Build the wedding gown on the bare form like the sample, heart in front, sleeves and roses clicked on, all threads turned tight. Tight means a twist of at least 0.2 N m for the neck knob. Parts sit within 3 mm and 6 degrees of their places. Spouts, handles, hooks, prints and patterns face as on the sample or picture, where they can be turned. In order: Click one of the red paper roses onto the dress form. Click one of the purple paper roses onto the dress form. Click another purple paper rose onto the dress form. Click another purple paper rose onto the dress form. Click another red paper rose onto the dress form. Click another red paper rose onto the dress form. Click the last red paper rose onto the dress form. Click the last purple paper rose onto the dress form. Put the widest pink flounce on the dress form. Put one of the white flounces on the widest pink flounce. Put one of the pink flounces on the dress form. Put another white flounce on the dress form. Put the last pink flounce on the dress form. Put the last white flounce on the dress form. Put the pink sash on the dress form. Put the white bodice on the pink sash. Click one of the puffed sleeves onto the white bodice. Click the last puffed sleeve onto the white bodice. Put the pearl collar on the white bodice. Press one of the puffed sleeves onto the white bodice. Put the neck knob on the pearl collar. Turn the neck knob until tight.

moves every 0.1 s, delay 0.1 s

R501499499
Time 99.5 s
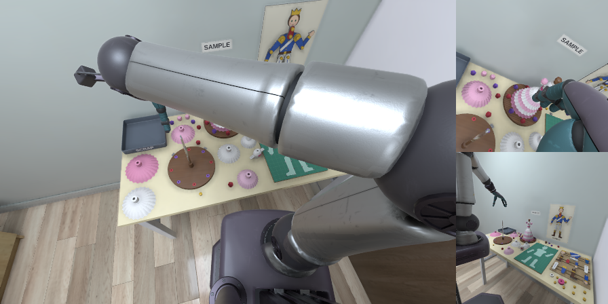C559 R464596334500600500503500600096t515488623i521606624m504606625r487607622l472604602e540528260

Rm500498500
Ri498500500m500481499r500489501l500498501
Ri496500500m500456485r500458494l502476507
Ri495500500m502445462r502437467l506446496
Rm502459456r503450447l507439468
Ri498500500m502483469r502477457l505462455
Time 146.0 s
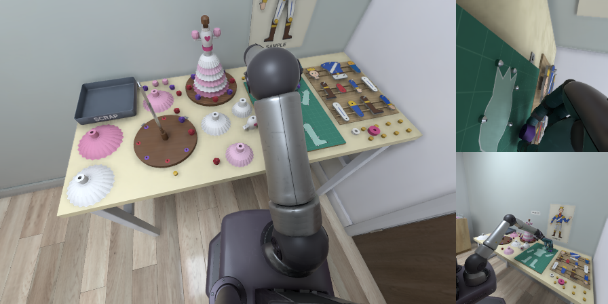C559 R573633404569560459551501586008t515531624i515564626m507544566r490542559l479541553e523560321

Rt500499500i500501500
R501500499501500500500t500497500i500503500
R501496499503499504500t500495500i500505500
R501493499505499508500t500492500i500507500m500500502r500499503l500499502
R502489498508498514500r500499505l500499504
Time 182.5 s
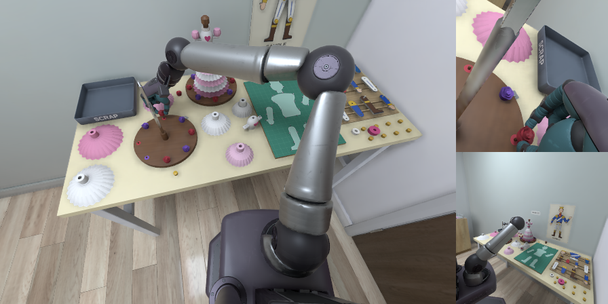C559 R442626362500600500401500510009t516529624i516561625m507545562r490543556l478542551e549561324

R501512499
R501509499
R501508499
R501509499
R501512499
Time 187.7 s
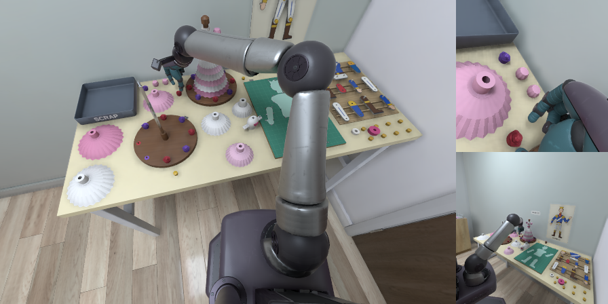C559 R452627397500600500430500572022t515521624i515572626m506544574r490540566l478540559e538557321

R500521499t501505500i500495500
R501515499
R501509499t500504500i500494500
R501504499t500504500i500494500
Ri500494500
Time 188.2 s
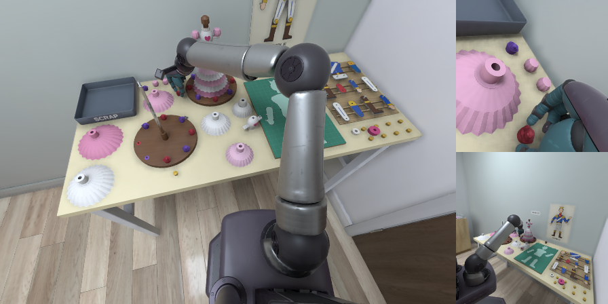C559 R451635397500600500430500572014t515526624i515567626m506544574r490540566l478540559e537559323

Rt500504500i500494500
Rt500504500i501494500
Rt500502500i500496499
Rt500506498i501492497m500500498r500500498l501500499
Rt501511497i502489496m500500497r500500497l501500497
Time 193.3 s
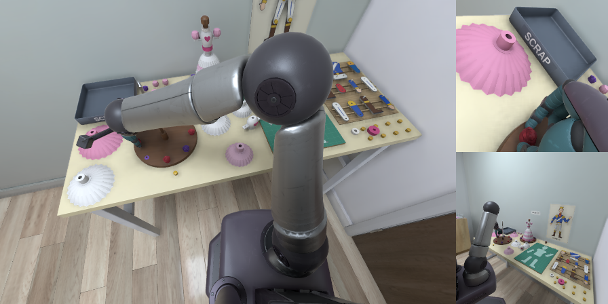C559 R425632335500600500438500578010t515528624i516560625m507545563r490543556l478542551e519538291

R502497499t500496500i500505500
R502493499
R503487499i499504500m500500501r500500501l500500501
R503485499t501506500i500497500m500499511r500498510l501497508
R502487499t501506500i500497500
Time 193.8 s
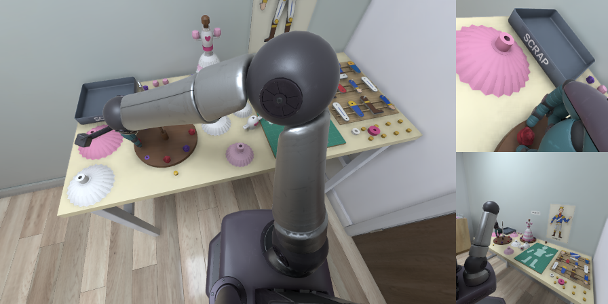C559 R426629335500600500438500578016t514525624i515566625m507544565r490542557l478541552e520538290

R501492499i500496500r500499507
Rt500504500i500496500l500500502
R501499500t500504500
Ri501496500
R501501499t500504500i501496500
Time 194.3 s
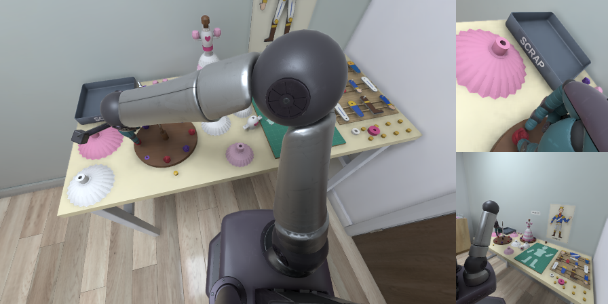C559 R426627335500600500438500578004t515533624i516560625m507543575r490540566l479539559e521537289

R501501499t499504500i500496500
R500501499t500504500
R500501499t500502499i500498499m500500499
R500502499t501507498i501493498m500500498r500500498l500501499
R501505499t500502499i500498499m500500499r500500499l500501500
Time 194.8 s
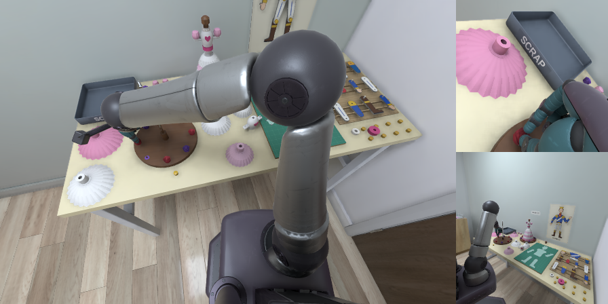C559 R426628335500600500438500578000t515538624i516555625m507543574r490540566l479539559e521537289

R501507499t500506498i501494498m500500498r500500498l500500499
R502509499t500504499i500496499m500500497r500500497l500500498
R502510499
Ri501496499m500500497r500501498l501501498
Rl501501498
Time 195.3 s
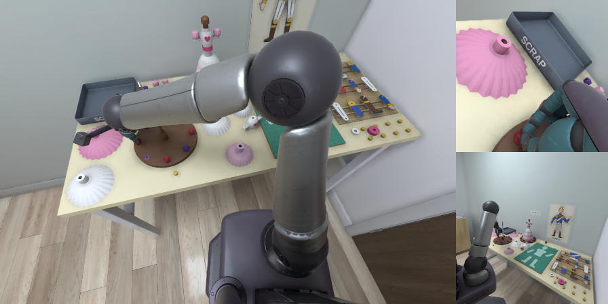C559 R425629335499600500438499578000t515540623i517553625m507543570r490541562l479540556e520537290

Rr500501499
Rl500500499
Rm500500499r500500499
R502509499
R502503499
R502498499
R502494499
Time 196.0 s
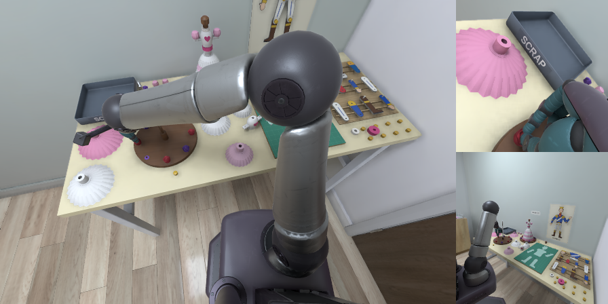C559 R425629335500600500438500578000t515540623i517553625m507543568r490541561l479540555e520537290

R501490499t500503499i500497499
R500481500t500497500i499502500m500500501r500500501e506499500
R496473503t500488501i499512501m500500502r500500502l500499502e506499502
R489465513500501501500t500482501i498518501m499501504r500501503l500498503e501503508
R481460524t500484501i499516501r500500503
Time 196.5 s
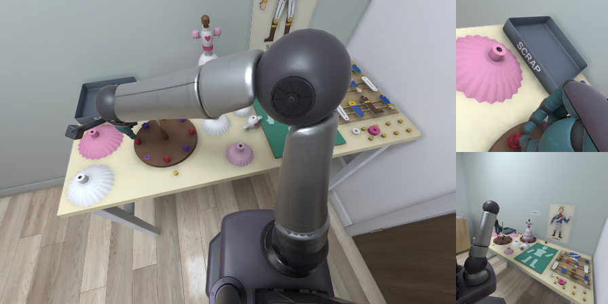C559 R425622335500600500438500578002t515534624i516559625m507543570r490541562l479540556e522537289

R477462537499501502500m500500502l500500502
R477467548498501502500i500504500m500500502
R482476557r500499501l501501501
R487483562499500502500m500500502r500499501
R494492564499500502500r500499501
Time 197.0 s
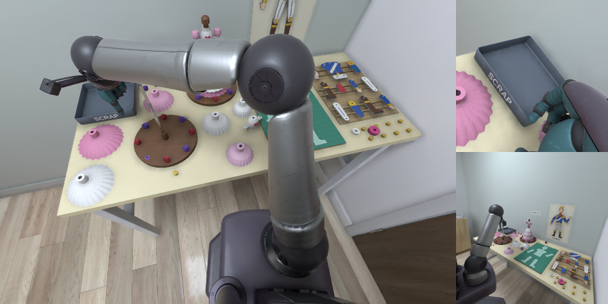C559 R415608354498600498439501579022t515521624i515572626m506544574r490541565l479539559e518543299

R500500566499501503500
R505508565
R507515564499502502500
R507521562499502502500e489540534
R506526560499503502500e485545533
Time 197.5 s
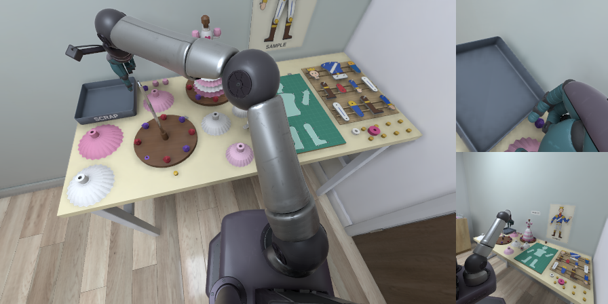C559 R416610381495600495440501580022t515521624i515573626m506544575r490540566l479539559e512556313

R503531556500504502500
R500533550500505502500
R497530537500505502500
R497524525500504502500
R498514513
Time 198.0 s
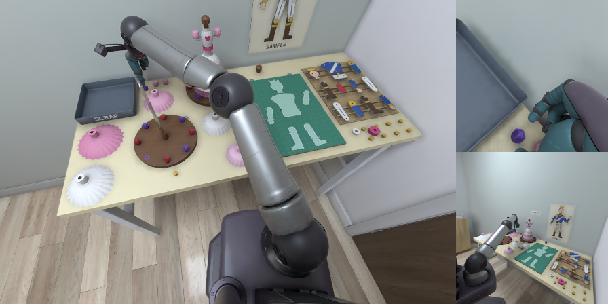C559 R416623403492600494445501583022t515521624i515573626m506544575r490540566l479539559e504575324

hold
hold
hold
hold
R501507499
R501515499
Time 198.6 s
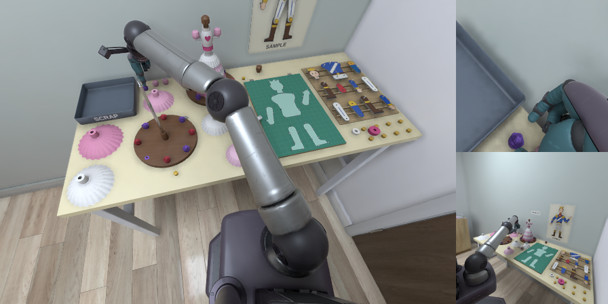C559 R415626405491599495446500584022t515521624i515573626m506544575r490540566l479539559e502580326

R501521498
R501520498t500505500i500494500
R502515499
R501509499t500505500i500494500
Rt500504500i500494500
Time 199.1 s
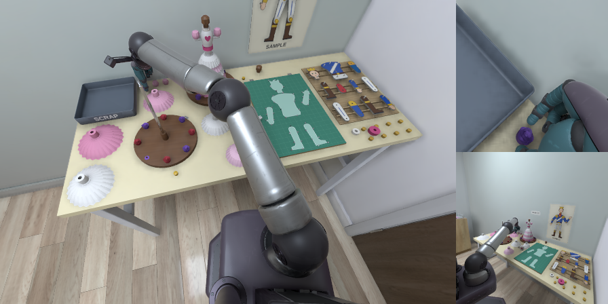C559 R415634405492599495446500584016t515525624i515568626m506544575r490540566l479539559e503580327

R501501499t500504500i500494500
R501499499t500504500i500494500
Rt500504500
Rt500503499i501495498m500500499
Rt500508498i501491497m500500497r500501498l500500498
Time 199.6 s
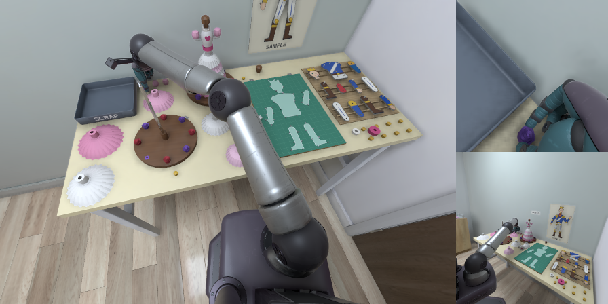C559 R415635405491599495446500584010t515528625i515562626m506544575r490540566l479539559e503580327

R501493497t501511497i502488496r500500497
R502482493500501500500t501512497m500500497l500500497
R504469482t501513497m500500497r500500497
R506460468500502500500m500500497r500500497l501501498
R507457455500503500500m500500497r500500497l501501498
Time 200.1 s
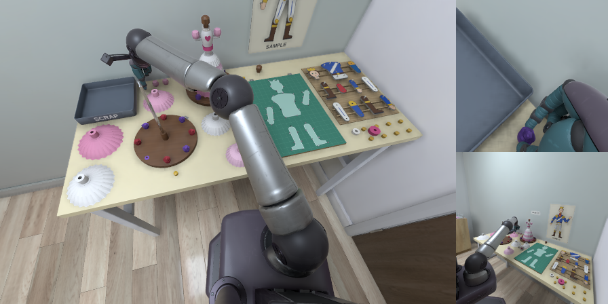C559 R416628402491599495447500585009t515529624i516561625m506544570r490540562l479540556e505577325

R507458445500503500500e521449472
R505463440500503500500m500500497r500500497l500500498e520452468
R504468436500503500500e517456465
R502473433500504500500m500500497l500500498e514460462
R502477432499504499500m500500497r499501498l500501498e512464460
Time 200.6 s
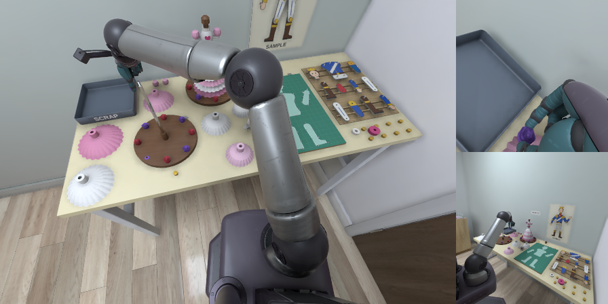C559 R417612378491599496451499587009t515529625i516561625m507544566r491540558l479540553e513555313

R503482430499504499500e510467460
R504488430499504499500e510470459
R507494429500504500500m500501499r500502499l500501499e511474459
R510501430500504500500
R516509432500504500500
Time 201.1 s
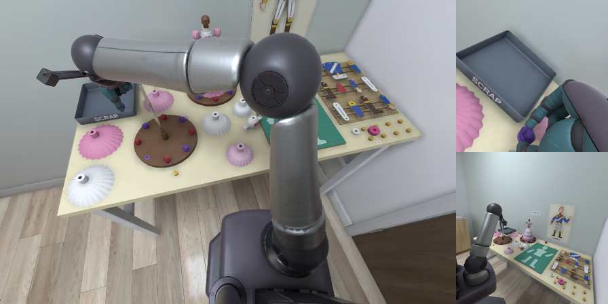C559 R419607349491599496456500590009t515529625i516561625m507545563r490542556l478542551e518541296

R522517436500504500500
R529524444500504500500
R536529453499504500500
R536530466499504499500
R530527478
